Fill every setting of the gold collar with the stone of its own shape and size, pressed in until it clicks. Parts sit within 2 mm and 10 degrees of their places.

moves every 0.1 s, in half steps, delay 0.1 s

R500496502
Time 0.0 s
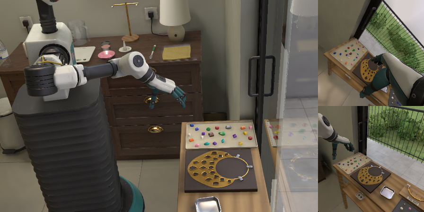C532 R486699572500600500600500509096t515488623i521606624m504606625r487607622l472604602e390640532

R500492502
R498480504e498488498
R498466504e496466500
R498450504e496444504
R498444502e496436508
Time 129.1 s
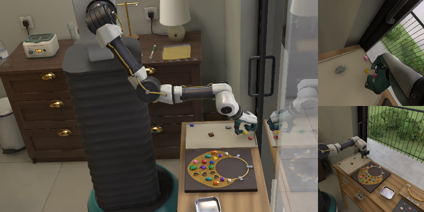C532 R566762600500600500591501541010t518530606i518565608m506543574r491540566l478539560e467700606

hold
hold
R498496502
hold
R498506502500502500500
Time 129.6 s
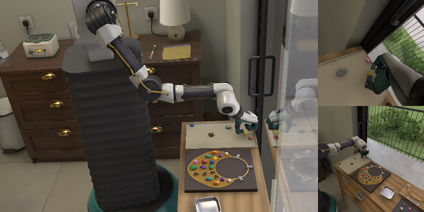C532 R566762601500600500591501542010t518530606i518565608m506543574r491540566l478539560e469700608

R496514500
R496512500500502500500
R498504502500502498500
R498496502
hold
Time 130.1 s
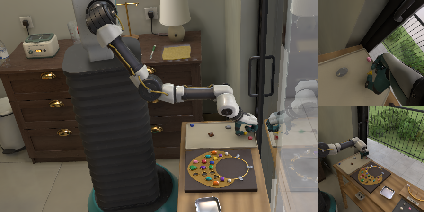C532 R566765601500600500591500541010t518530606i518565608m506543574r491540566l478539560e469700608

hold
Rt500505500i501495500
hold
Ri501495500
Ri500495500
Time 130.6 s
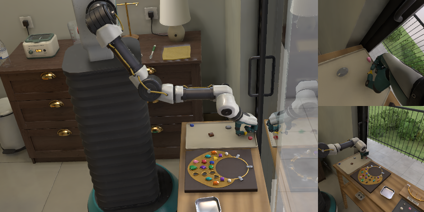C532 R566765601500600500591500541004t518534606i518561608m506543574r491540566l478539560e469700608

Rt500498500i500498499
Rt500500498i500497497m500500498r500500498l501500498
R498488502t500502498m501500497r500500497
R498472502t500504498i500496499l501500497
R492462488500502500500m500500497r500500497
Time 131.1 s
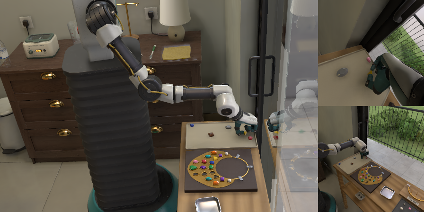C532 R566764601500600500591500541004t518533606i518560607m506544571r491540564l479539558e469700608

R478464464500508500500m500500497r500500497l500500497
R460474434500514500500i501496498m500500497
R444478406500522500500m500500497r499500497l500501498
R435484390500524500500
R431490384500526500500m500500497r500501498l500501498
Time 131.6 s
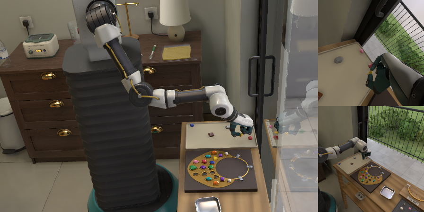C532 R558758587500600500595500530004t518533606i518559608m507544567r490540560l479540554e460701598

R431496384500526500500
R431498384500526500500
R433496384500526500500m500501499r499501499l500501499
R433496384500526500500
R433498384500526500500
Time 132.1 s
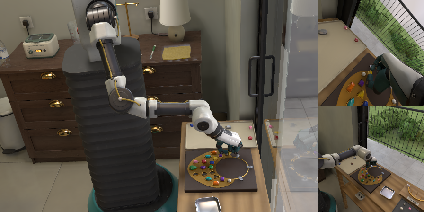C532 R542757559500600500600500509004t518533606i518559608m507544564r490541558l478541552e443694577

R431500382500526502500
R440500398500524500500
R456500424498518500500
R472504456498510500500
R488510482
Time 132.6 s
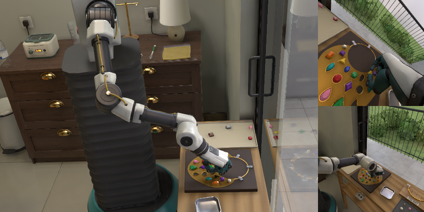C532 R529758535500600500600500491004t518533606i518559608m506545564r490542557l478541552e434682564

R496512498
hold
hold
hold
R498498504500508500500
R498500506500514500500
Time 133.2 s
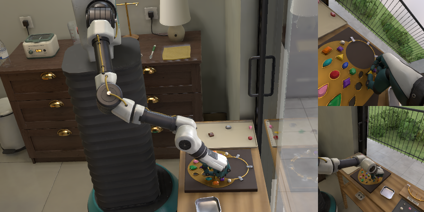C532 R528760533500600500600500490004t518533606i518559608m506545564r490542557l478541552e434682565

R498502506500512500500
R500502504
R500502504
hold
hold
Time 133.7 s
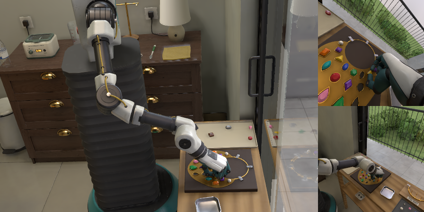C532 R528761534500600500599500484004t518533606i518559608m506545564r490542557l478541552e434684566

Rt500502499i500497499r500501500
Rt500501500i500499500r500501500
R500496502t500499500i500501500r500499500
Rt500497500i500503500r500499500
Rt500497500
Rt500499500i500503500m500499503r500500502l500499502
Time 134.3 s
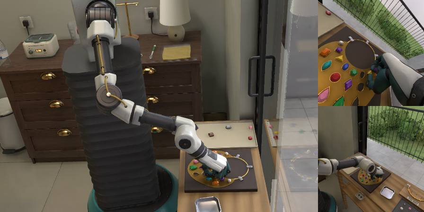C532 R528761534500600500599500484006t518532606i518560608m506545564r490541558l478541552e434684566

Rm500500506r500499504l501498503
R498486504m500499507l501498505
R498478508500498500500m500500506
R494480530500488500500m500500504r500500502l500500503
R488490560500478500500i499500500m500500503r500500502l500500503
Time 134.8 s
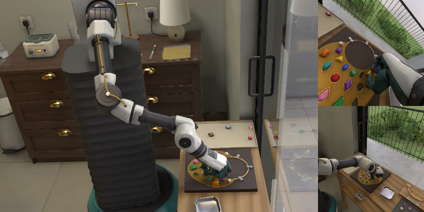C532 R528759534500600500599500484008t518531606i518563608m506543571r490540562l479539556e433683565

R480494596500462500500r500500502l500500502
R475494620500452500500r500500502
R473496634500446500500r500500502
R473498638500444500500r500500502
R473498638502444500500
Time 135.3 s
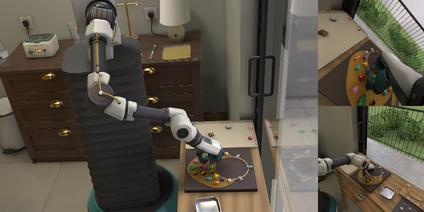C532 R523758556500600499599500515008t518531606i518563608m507543574r490540565l478539559e425680563

R473496638502444502500
R473496638502444502500
R473498638500444500500
R473498638500444500500
R475498636502444500500
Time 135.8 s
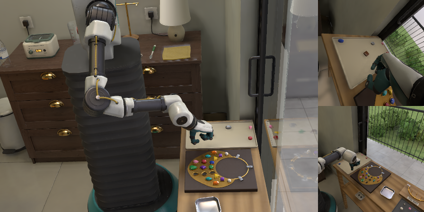C532 R516758588500600499582500557008t518531606i518563608m507543574r490540566l478539559e421687569

R475506636502446502500
R477514632502446502500
R481516610500456500500
R486514576500470500500
R492508538500486500500
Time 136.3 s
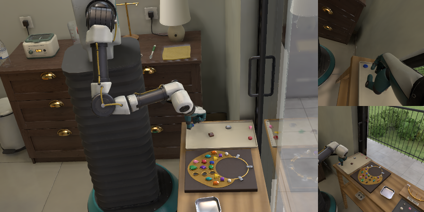C532 R510761619500600500550500587008t518531606i518563608m507543574r490540566l478539559e422705591

hold
hold
hold
hold
hold
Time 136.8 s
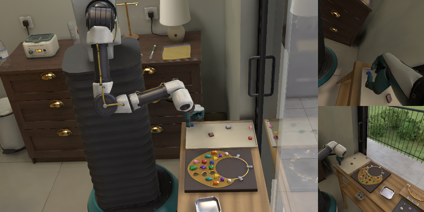C532 R509762624500600500544500590008t518531606i518563608m507543574r490540566l478539559e422708596

R502500502
hold
R502500502
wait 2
R500508502500498500500
R500516504
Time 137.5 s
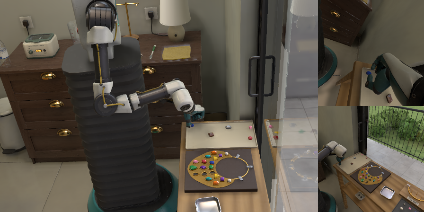C532 R510762624500600500545500590008t518531606i518563608m507543574r490540566l478539559e422708597

R500514504
hold
hold
hold
Rt500505500i501495500
hold
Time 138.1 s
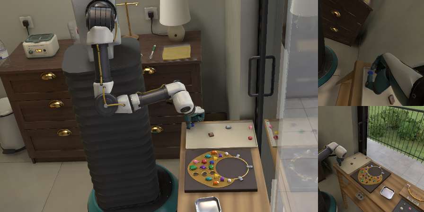C532 R510765624500600500544500590006t518532606i518562608m507543574r490540566l478539559e423708598

Ri501495500
Ri500495500
Rt500498499i500499499
Rt500500498i500497497m500500498r500500498l501500499
R500490500t501502498i501497497m500500497r500500497l501500497
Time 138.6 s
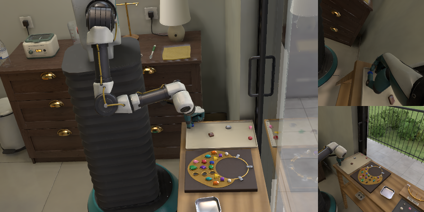C532 R509765624500600500544500590002t518534606i518558608m507543574r490540566l478539559e423708598

R500474502t500504499m500500497
R502466494500506500500i501497499m500500497r500500497l501500497
R504472480500522500500m500500497r500500497
R508480460500542502500t500504498i500496499m500500497l500501498
R510482442500560502500m500500497r500500497l500501498
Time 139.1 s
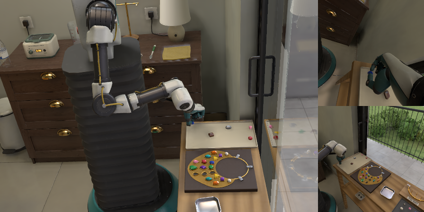C532 R510760621500600500551500586002t518534606i519558608m507544569r490540561l479539555e422707594

R512484432500570500500
R512488428500576498500m500500497r500501498l500501498
R512492430500576498500
R512496430498576500500
R514498430498576500500m500501499r500501499
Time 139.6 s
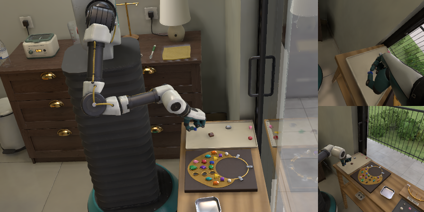C532 R513757605500600501590500543002t518534606i518558608m507544565r490541558l479541552e414699584

R514500428498576500500
R514500428498576500500
R512500428498576500500
R512498430498578500500
R512500428498578500500
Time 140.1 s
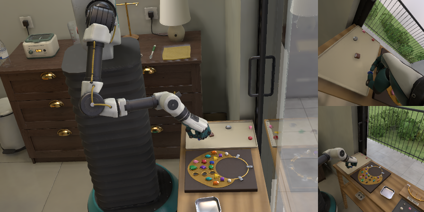C532 R516757587500600501598500482002t518534606i518558608m507544564r490541558l479541552e412699584

R514498428498578502500
R514500428498576502500
R514498430498576502500
R512500430498576500500
R512498430498576500500
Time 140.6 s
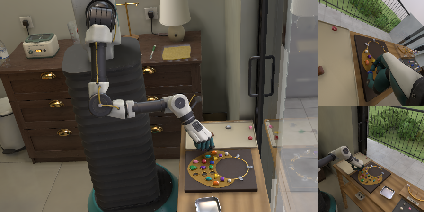C532 R519757569500600500569500427002t518534606i518558608m507544564r490541558l479541552e419702587

R512498430500576502500
R514498430500576502500
R514498430498576502500
R512500432498576502500
R512500432498576500500
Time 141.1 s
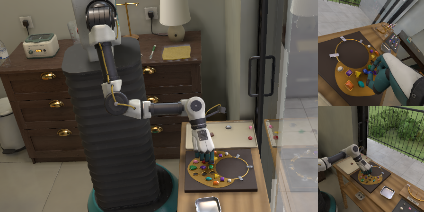C532 R522757552500600501513500401002t518534606i518558608m507544564r490541558l479541552e436704589

R512500440500566500500
R508498456500550500500
R504500474500530502500
R500508490498514502500
R500510500
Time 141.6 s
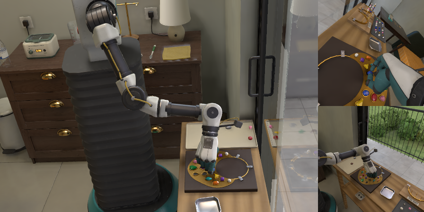C532 R524758540500600501470501405002t518534606i518558608m507544564r490541558l479541552e454700591

hold
hold
R498496500
hold
hold
hold
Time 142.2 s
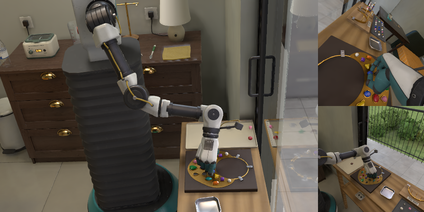C532 R524760540499600500469500405002t518534606i518558608m507544564r490541558l479541552e456700592

hold
R498494502
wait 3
R498498504500494500500
R498500504500488500500
R498502504
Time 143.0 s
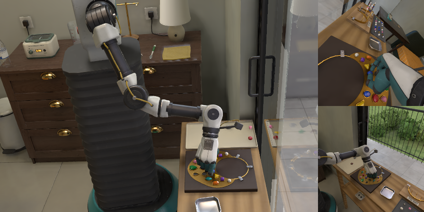C532 R524760540499600500470500405002t518534606i518558608m507544564r490541558l479541552e455700592

R498502502
hold
R498498502
hold
hold
